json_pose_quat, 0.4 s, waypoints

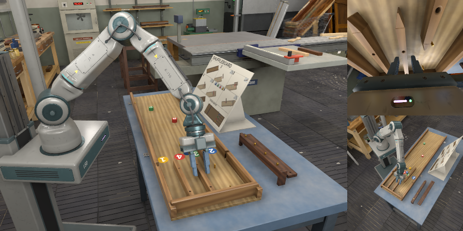R 598 -117 889, 15 -40 -90, 94 35 0, 32. Base. Camera 588 -822 1419, -10 90 -42, 100 9 -3
{"arm": {"position": [0.598, -0.117, 0.889], "rotation": [0.179, 0.557, 0.802, -0.124], "gripper": 0.032}, "base": [0.000, 0.000, 0.000]}

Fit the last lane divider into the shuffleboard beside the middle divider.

{"arm": {"position": [0.596, -0.058, 0.931], "rotation": [0.173, 0.566, 0.796, -0.121]}}
